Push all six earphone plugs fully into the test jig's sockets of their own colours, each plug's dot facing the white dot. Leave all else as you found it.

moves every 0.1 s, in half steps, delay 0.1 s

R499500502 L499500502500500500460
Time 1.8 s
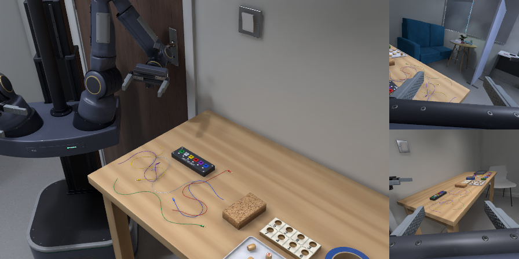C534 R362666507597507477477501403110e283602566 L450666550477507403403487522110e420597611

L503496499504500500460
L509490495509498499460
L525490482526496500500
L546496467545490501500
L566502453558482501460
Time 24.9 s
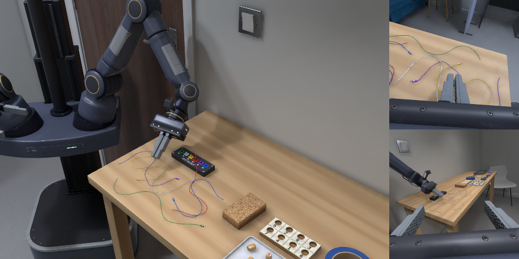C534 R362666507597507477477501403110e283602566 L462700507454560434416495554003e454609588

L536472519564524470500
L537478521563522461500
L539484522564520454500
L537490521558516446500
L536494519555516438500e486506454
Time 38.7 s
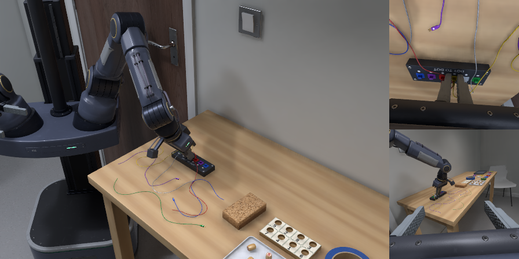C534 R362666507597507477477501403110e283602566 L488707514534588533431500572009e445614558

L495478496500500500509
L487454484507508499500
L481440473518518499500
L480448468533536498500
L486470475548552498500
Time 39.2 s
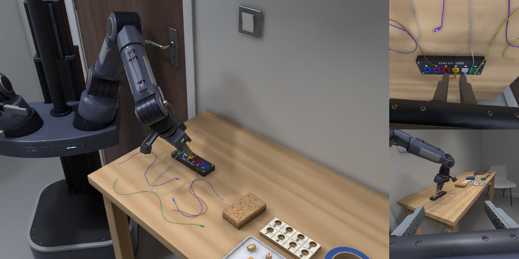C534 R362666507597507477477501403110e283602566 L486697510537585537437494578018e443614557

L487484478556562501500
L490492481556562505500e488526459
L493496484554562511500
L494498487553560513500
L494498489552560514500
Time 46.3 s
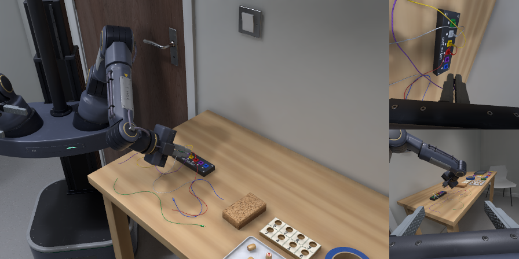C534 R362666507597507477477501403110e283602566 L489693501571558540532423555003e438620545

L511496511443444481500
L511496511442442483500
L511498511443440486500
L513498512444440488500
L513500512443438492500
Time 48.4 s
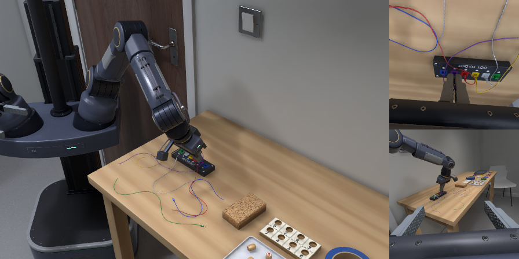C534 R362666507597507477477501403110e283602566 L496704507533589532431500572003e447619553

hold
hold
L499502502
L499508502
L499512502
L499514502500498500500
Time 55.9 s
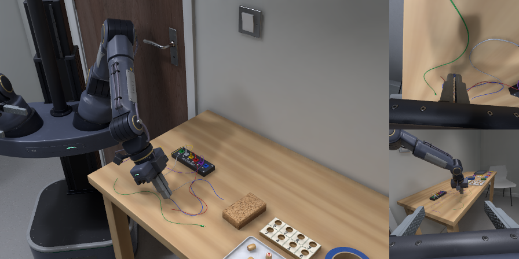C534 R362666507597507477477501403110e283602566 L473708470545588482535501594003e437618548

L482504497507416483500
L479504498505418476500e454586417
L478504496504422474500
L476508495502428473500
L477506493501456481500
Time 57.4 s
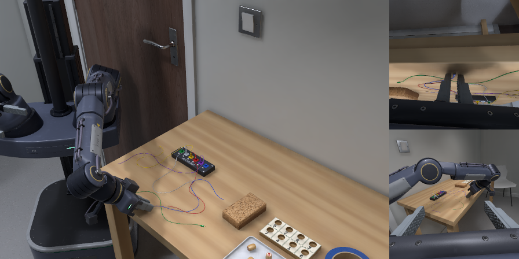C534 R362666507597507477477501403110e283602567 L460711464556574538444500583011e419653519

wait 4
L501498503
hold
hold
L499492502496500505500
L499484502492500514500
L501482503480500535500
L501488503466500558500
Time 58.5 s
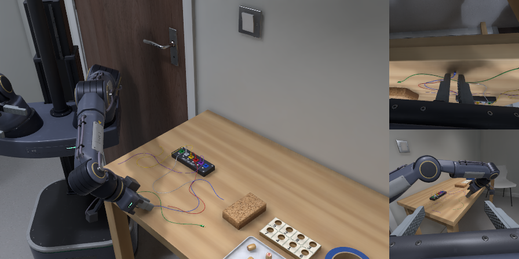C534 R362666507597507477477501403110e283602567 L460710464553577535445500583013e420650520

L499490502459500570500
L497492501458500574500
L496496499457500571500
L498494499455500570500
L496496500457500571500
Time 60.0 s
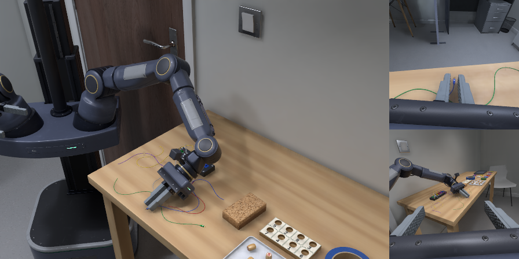C534 R362666507597507477477501403110e283602567 L459710463425547453447500585013e477651557

hold
L499500502
L499498502
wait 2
L497498503
L497498503500500500487
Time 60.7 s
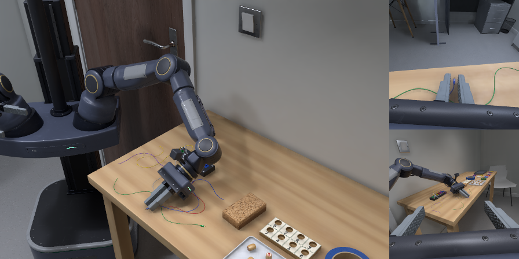C534 R362666507597507477477501403110e283602566 L459710463425547453447500585013e477651557

hold
hold
hold
hold
hold
hold
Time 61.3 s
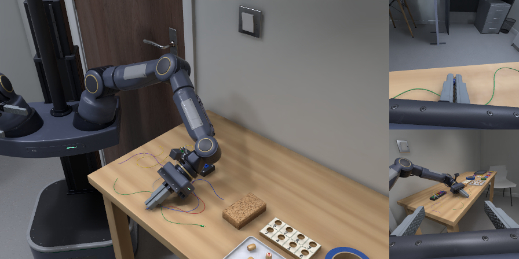C534 R362666507597507477477501403110e283602566 L459710463425547453447500585003e477651557

hold
hold
hold
L497496501
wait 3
L499490502
L502478505501500498500
L517456517509502488500
L530440532520502476500
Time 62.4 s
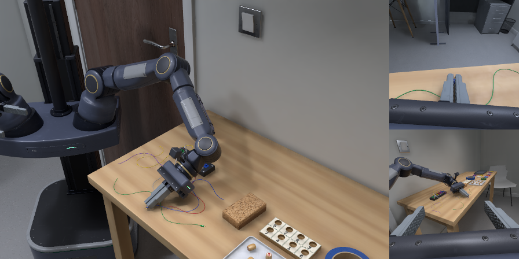C534 R362666507597507477477501403110e283602566 L459709463425547453447500585003e476649557

L546438546533502461500
L555450556543502451500
L561460563551500443500
L561468563552496441500
L565476565551494438500
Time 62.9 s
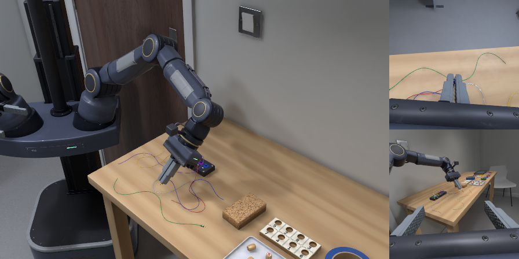C534 R362666507597507477477501403110e283602566 L471696474446580474447492584003e466632558

L565482565549492438500
L563490562545492436500
L562494561544492434500
L562504561542492433500
L560512561539492434500e464490481
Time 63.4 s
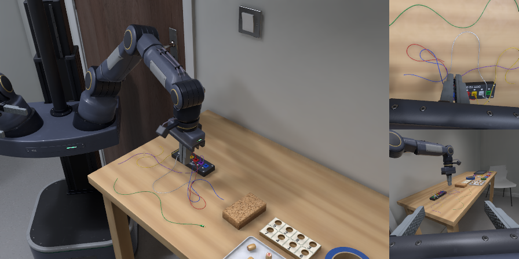C534 R362666507597507477477501403110e283602566 L487692490498599510436491576003e453623554

L554528554529494449500e480498486
L545540544517496468500
L527536528509498484500
L512524513
L500510504
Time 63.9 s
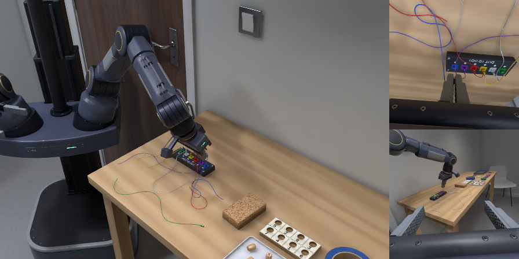C534 R362666507597507477477501403110e283602566 L500699502533589532430500572003e448622551

hold
hold
hold
L498506499
L498514499
L497518501
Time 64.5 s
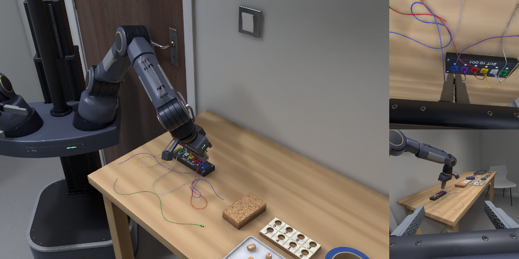C534 R362666507597507477477501403110e283602566 L500701503533589532430500572003e449622550

L497514501
L499506502
hold
L499498502
hold
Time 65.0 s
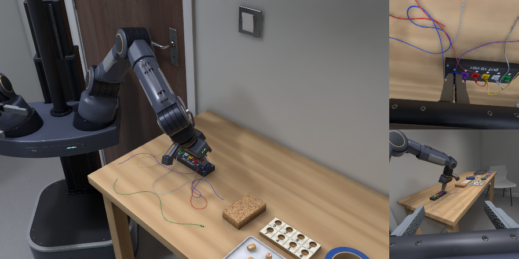C534 R362666507597507477477501403110e283602566 L500704502533589533430500572003e449623549

hold
L499504502
L499508502
L499512502
L499512502
L499514502499502502500
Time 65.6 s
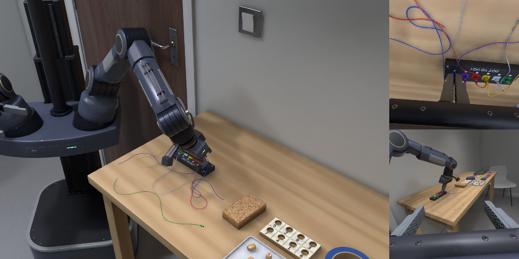C534 R362666507597507477477501403110e283602566 L500705502534588533430500572003e449623549

hold
hold
L499516502
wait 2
L499506502
L499494504
L499480504
L499468504
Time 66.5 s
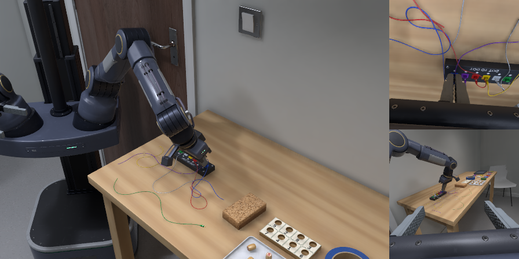C534 R362666507597507477477501403110e283602566 L500705502534588532431500572003e449623549

L499474502
hold
hold
hold
hold
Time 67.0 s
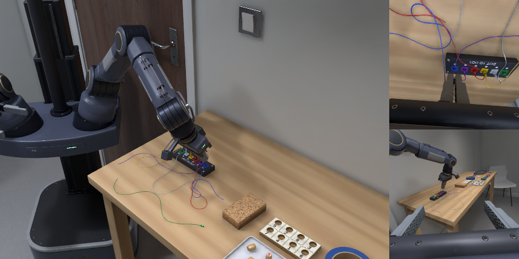C534 R362666507597507477477501403110e283602566 L500700502533589532431500572003e448622551

L499506502
L499514502
L499518504
L499516502
L499508502
hold
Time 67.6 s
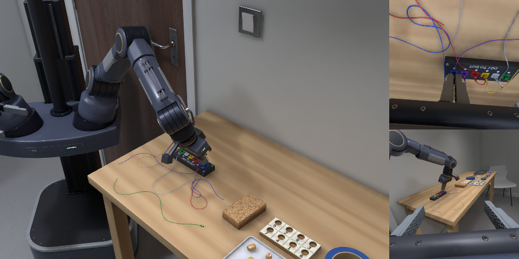C534 R362666507597507477477501403110e283602566 L500704503533589532431500572003e449623550

hold
L499502502
L499508502
L499512502
L499514502
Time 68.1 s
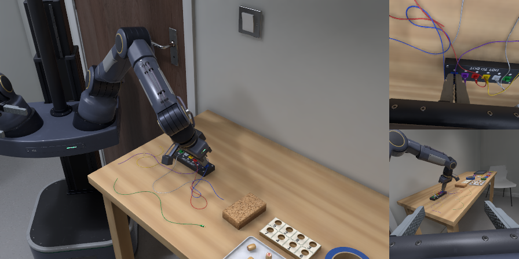C534 R362666507597507477477501403110e283602566 L500705503533589532431500572003e449623550

hold
hold
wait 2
L499508502
L499512502
hold
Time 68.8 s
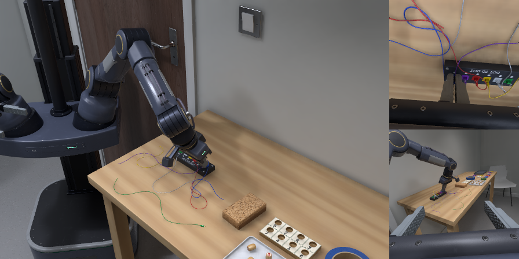C534 R362666507597507477477501403110e283602566 L500706503534588532431500572003e449624549

L499514502
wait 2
L499508502
L499504502499500502510
L499502502499500502507
hold
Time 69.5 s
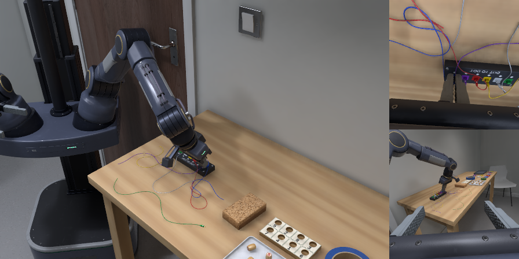C534 R362666507597507477477501403110e283602566 L500706503534588533431500572003e449624549

hold
hold
hold
hold
hold
L496490499
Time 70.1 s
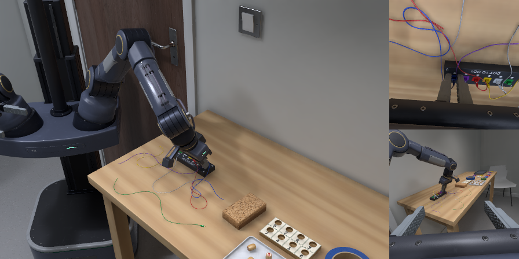C534 R362666507597507477477501403110e283602566 L500706503533589532431500572009e449624549

L494478493500502500509
L492458471503510499500
L490444451509522499500
L489452442522544500500
L492470449533564503500
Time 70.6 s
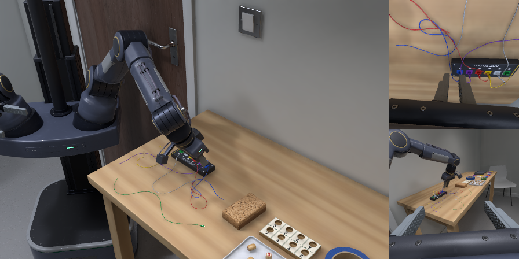C534 R362666507597507477477501403110e283602566 L498698495537587532439496579018e447624547

L496486457539574505500
L498490462541572506500
L497492464543570504500
L497494464545570505500e491526475
L498496467546570508500
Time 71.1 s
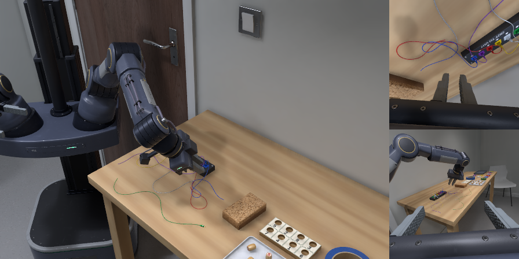C534 R362666507597507477477501403110e283602566 L498694484554577533498462592018e443630538

L499498470548566509500
L498496467550568509500
L496500466552568510500
L500498468551564507500
L500502468553564508500
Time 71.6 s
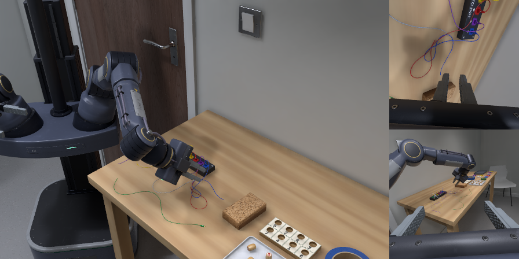C534 R362666507597507477477501403110e283602567 L497694475567569529549431553018e440635533

L500502468553564506500
L498502467555564507500
L497502469556562505500
L498504467556564505500
L500506468557564503500
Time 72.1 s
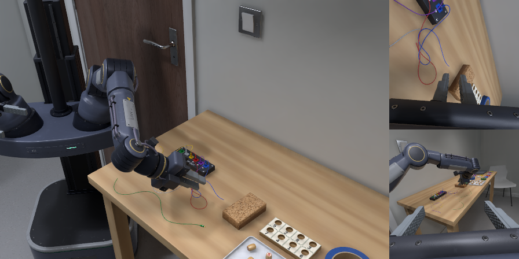C534 R362666507597507477477501403110e283602567 L497695466576561520564426483018e438640530

L500506468556564501500
L498508467556564499500
L499508465557564497500
L499510465554564494500e507500503
L499512465555568492500
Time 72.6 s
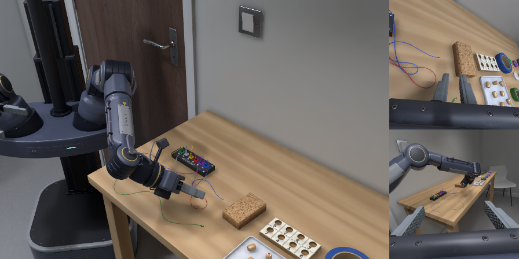C534 R362666507597507477477501403110e283602567 L497697457583555504535452420018e437640529

L501514466552566488500
L501518464550566483500
L500528463544566481500
L499534465535558482500
L500530478520536488500
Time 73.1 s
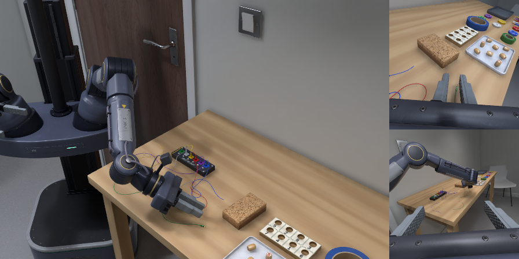C534 R362666507597507477477501403110e283602566 L498703448584548477477493403018e438639530

L500520489509514495500
L501506498
hold
L499498502
hold
L499500502498500499494
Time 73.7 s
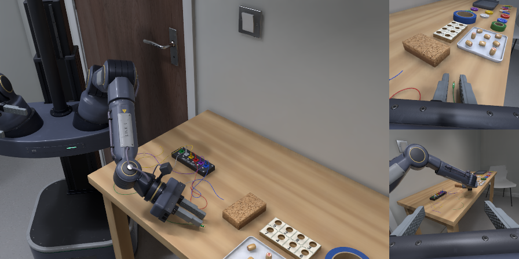C534 R362666507597507477477501403110e283602566 L498707445583547471467500406018e439640529

L499508502500504500500
L497518501500506500500
L499518502
L499512502
hold
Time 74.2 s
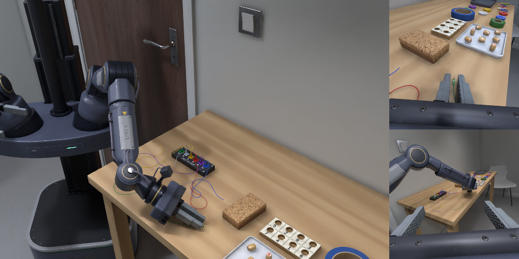C534 R362666507597507477477501403110e283602566 L498711445583547469465500407012e439641529

L499502502
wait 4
L500500500
L500498500
hold
hold
L501498503499500502487
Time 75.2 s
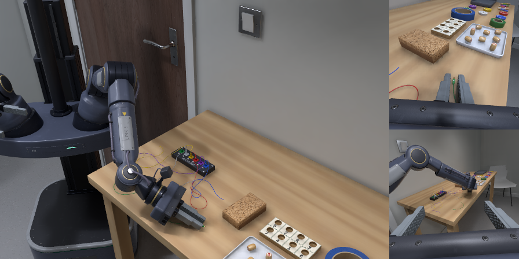C534 R362666507597507477477501403110e283602566 L497711445583547469465500406012e439641529

hold
hold
hold
hold
hold
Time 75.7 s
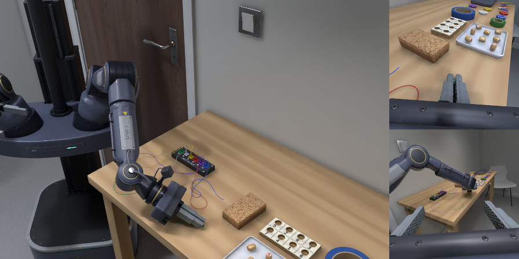C534 R362666507597507477477501403110e283602566 L498711445582547469465500406003e439641529

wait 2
L499488504
L497478507497498501500
L495462524487484506500
L491454539473468513500
L490458548462452519500
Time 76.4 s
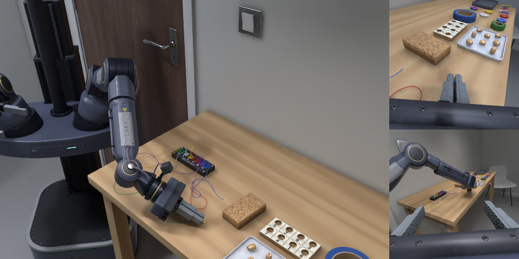C534 R362666507597507477477501403110e283602566 L497707447583547470469496405003e439638531

L491466548453442520500
L490476546449440519500e500494504
L490478546448438516500
L490482546447440513500
L491484544449440510500
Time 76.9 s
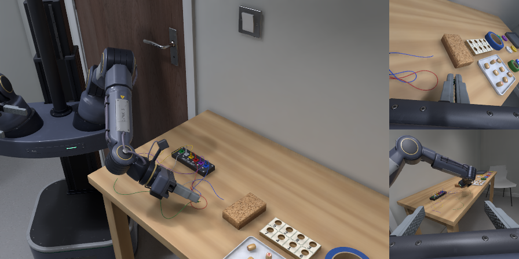C534 R362666507597507477477501403110e283602567 L495699458584553491518456412003e438633534

L491486544448440507500
L491488544447440504500
L491488544447442504500
L491488544447442503500
L490488546446442500500
